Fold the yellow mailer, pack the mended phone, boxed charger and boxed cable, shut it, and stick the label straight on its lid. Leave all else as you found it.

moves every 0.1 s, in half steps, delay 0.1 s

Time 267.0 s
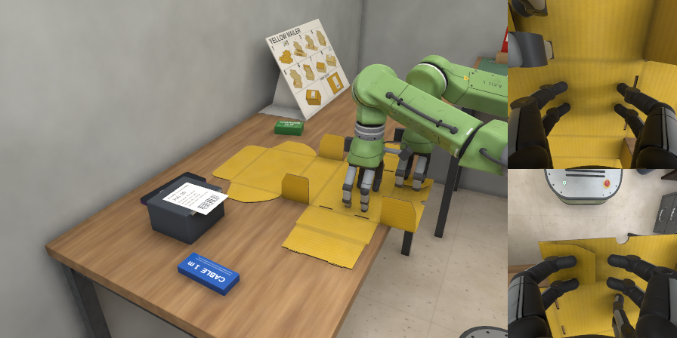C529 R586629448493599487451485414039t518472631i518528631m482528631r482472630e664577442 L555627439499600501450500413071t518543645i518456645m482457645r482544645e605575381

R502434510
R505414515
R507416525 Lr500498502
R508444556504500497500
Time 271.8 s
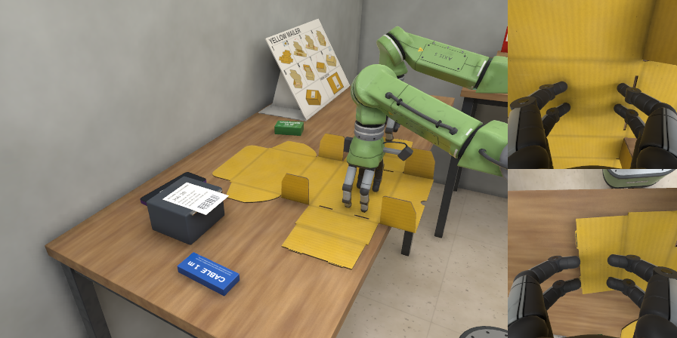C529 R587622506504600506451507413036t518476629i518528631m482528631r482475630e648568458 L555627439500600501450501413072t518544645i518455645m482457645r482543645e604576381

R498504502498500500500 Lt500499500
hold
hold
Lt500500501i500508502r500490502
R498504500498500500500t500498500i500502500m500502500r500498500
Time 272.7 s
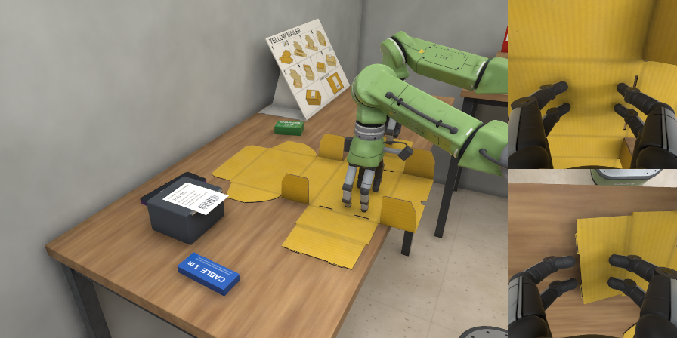C529 R588627506497600494451493413043t518471630i518530631m482530631r482470631e649569461 L555627439499600501450500413071t518543646i518456646m482457645r482544646e605576381

R492516489482500510500 Li500508501r500489501
R486506481489500506500 Li500508501
R484500475
R482494473 Lr500489500
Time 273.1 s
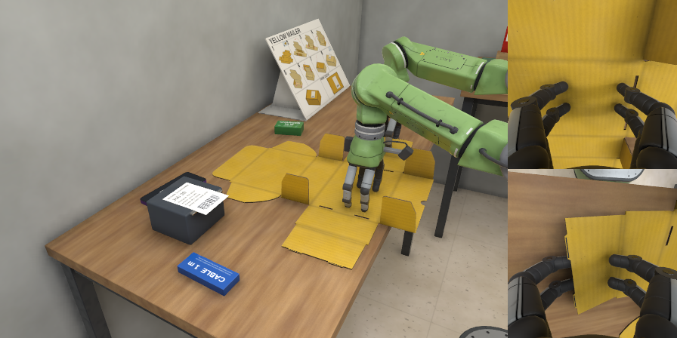C529 R586630503490598482452480415043t518470630i518530631m482530631r482470631e649570464 L555627439499600501450500413071t518543646i518456645m482457645r482544646e605576381

R482480475
R482468475 Li500509501r500489500
R479462468
R473462459 Lr500488501
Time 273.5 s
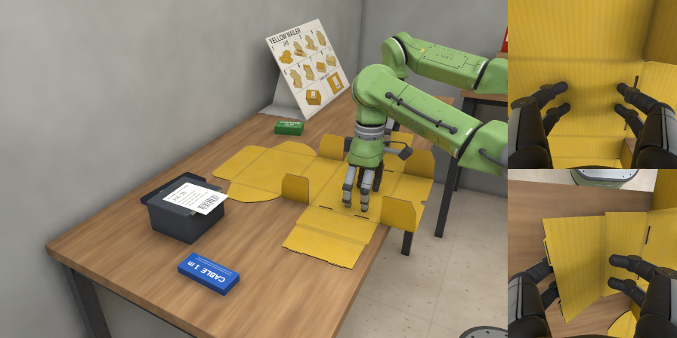C529 R583624497490598483452480415044t518470631i518530631m482530631r482470631e649569461 L555627439500600501450501413071t518543646i518456645m482457645r482544645e605576381

R470462453
R469462451
R469466449
R469468449
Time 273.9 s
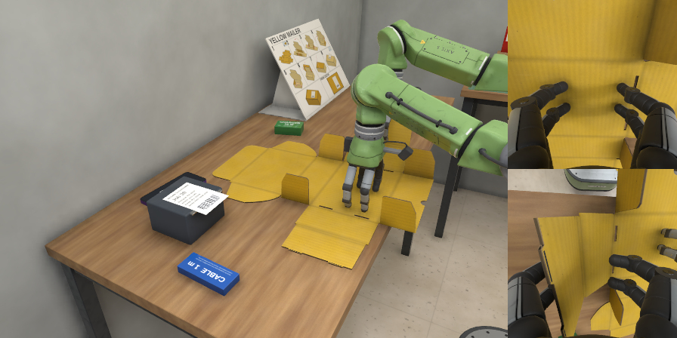C529 R577616488490598483452480415045t518469631i518530631m482530631r482469631e647568458 L555627439500600501450500413071t518543646i518456645m482457645r482544645e605576381

R469472449 Lr500487500
R469480449 Lt500499499i500510500
R470484453r500502500
R473486459t500502501
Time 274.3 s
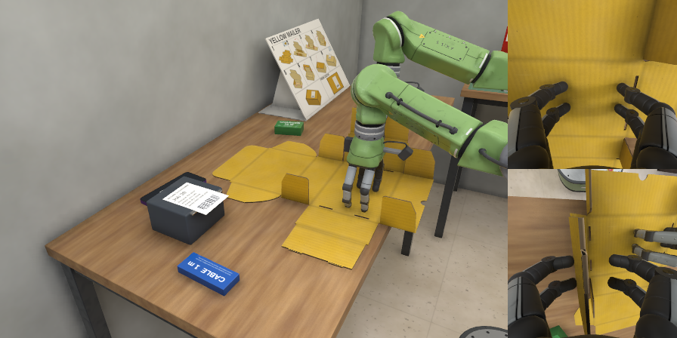C529 R571610477490598483452480415044t518469630i518530631m482530631r482469631e644566455 L555627439500600501450500413071t518543645i518456645m482457645r482544645e604576381

R476490464t500502500 Li500510501r500487501
R480490474 Li500511501
R490472490r500499500 Lm500500501
R499448504 Lt500501501
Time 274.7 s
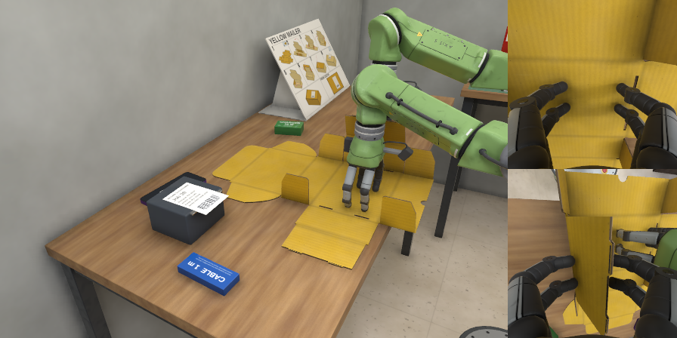C529 R567606470490598483452480415043t518470631i518530631m482530631r482471631e642565453 L555627439499600501450500413070t518542645i518456645m482457645r482544645e605576381

R507434515504500497500 Lr500486501
R512436516509500496500e502452498 Le503508495
R529472502517502505500e542486477 Li500511501
R550512485524502517500e589536457 Li500512501
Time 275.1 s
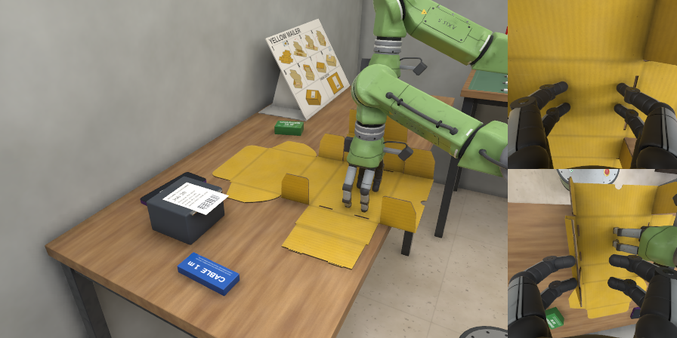C529 R569593472490599488451484414043t518471631i518530631m482530631r482470631e641558454 L555627439499600501450501413071t518543645i518456645m482457645r482544645e605576381

R563532477525502523500e610564448 Le503502495
R562532475525504523500
R561532477525504523500
R561534477525502523500 Lm500499500
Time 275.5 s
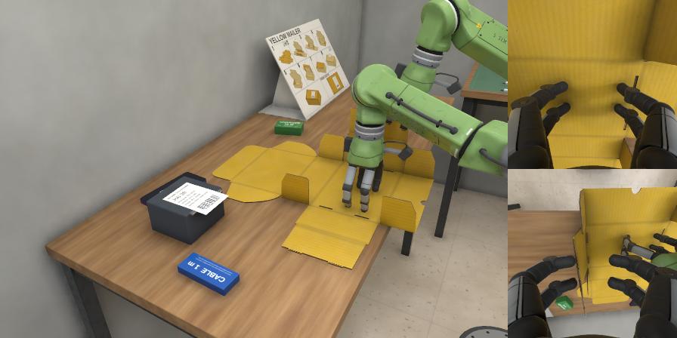C529 R582599468473596507451493413043t518471631i518530631m482530631r482470631e663568444 L555627439499600501450501413071t518543646i518456645m482457646r482543645e605576381

R558532476525502523500t500499500
R553530479523502522500r500501500
R532518487515502515500
R509508496
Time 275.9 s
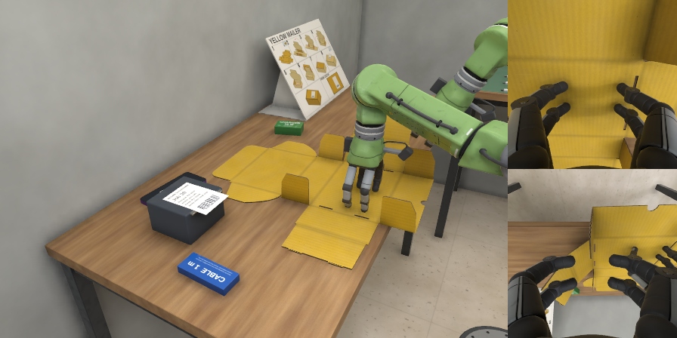C529 R595605464458588524451500413043t518470631i518530631m482530631r482470631e690574437 L555627439499600501450501413071t518543646i518456645m482457646r482543645e604576381

Li500513500
hold
Lm500500499
hold
Lr500486500
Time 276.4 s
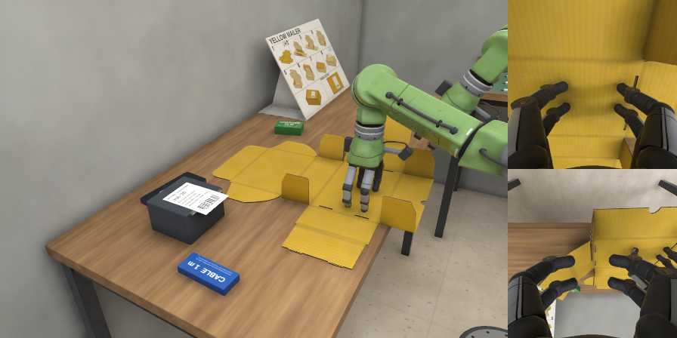C529 R595605464457587525450500413044t518470631i518530631m482530631r482470631e694574436 L555627439499600501451500413071t518543646i518457645m482457645r482544645e605576381

hold
Lt500500499r500485500
hold
R494502501
hold
Li500513500
Lt500500501m500500501
R494512501t500506500i500494500m500494500r500506500
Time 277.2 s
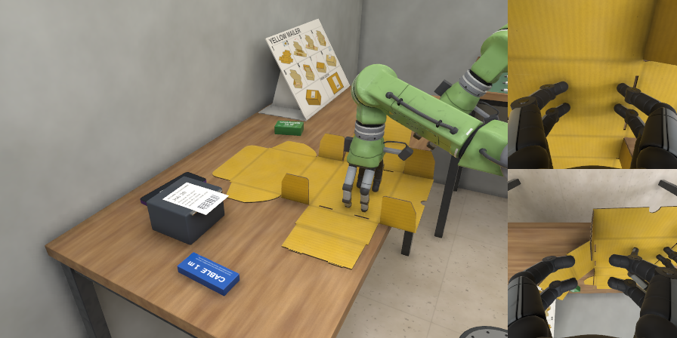C529 R595605464457587525450500413044t518470631i518530631m482530631r482470631e694574436 L555627439499600501451500413071t518543645i518457645m482457645r482543645e605576381

R491534504t500511500i500489500m500489500r500511500
R489550504t500505498i500493497m500493497r500507497
R489554504t500498500i500499500m500499500r500501500 Li500513500r500485500
R491542504500498500500t500499500i500497500m500497500r500503500
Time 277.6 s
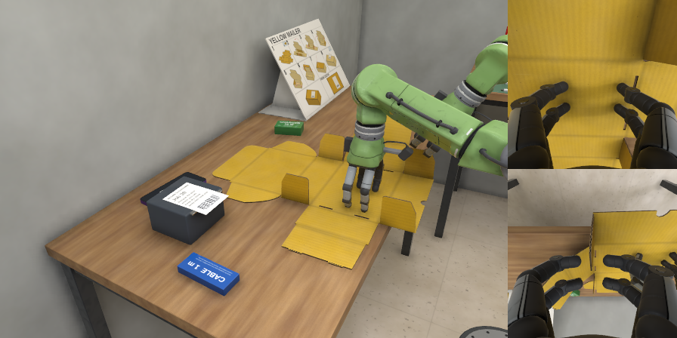C529 R594612464457587525450500413028t518478630i518521629m482522630r482479629e694576436 L555627439499600501451500413070t518543646i518457645m482457645r482543645e605576381

R495520503t500501501
Rt500504500
R498502500t500503499i500496499m500496499r500504499
Rt500509496i500488494m500488494r500512494 Lt500500499
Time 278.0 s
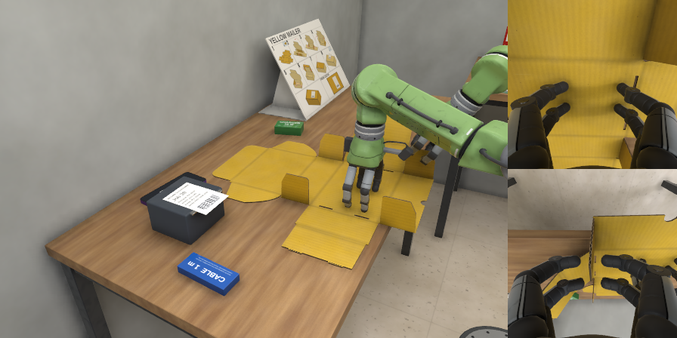C529 R593616465457587525451500413025t518478630i518519630m482519630r482481630e694577436 L555627439499600501451500413070t518543646i518457645m482457645r482543645e605576381

Rt500504500i500496500m500495500r500504500
Rt500503502i500497502m500497502r500503502 Lm500501500
Rt500501502i500499503m500499503r500501503
Rt500503501i500497501m500497501r500503501 Lt500500501
Rt500505500i500495500m500495500r500505500
